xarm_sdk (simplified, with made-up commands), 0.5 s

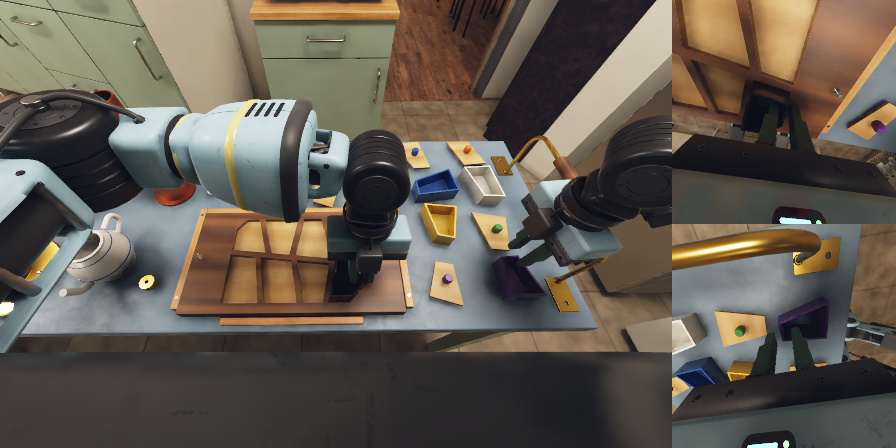R 399 -315 802, -1 1 -100, -100 -10 1, 22. L 366 -43 783, -20 0 -98, 1 -100 0, 16. Base. Head 0 58. Camera 211 0 1199, 52 0 -85, 0 -100 0
right.set_servo_cartesian([398.7, -315.0, 801.6, 179.7, 0.6, -84.4])
right.set_gripper_position(169)
left.set_servo_cartesian([366.2, -43.5, 783.3, -179.8, 11.5, 0.7])
left.set_gripper_position(127)
base.move(0.0, 0.0, 0.0)
head.move(0.0, 58.5)

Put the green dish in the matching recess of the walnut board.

right.set_servo_cartesian([398.7, -315.0, 801.7, 179.7, 0.6, -84.4])
left.set_servo_cartesian([427.6, -42.1, 823.5, -179.9, 13.4, -24.5])
left.set_gripper_position(173)
base.move(0.0, 0.1, 0.0)
head.move(-0.1, 58.4)
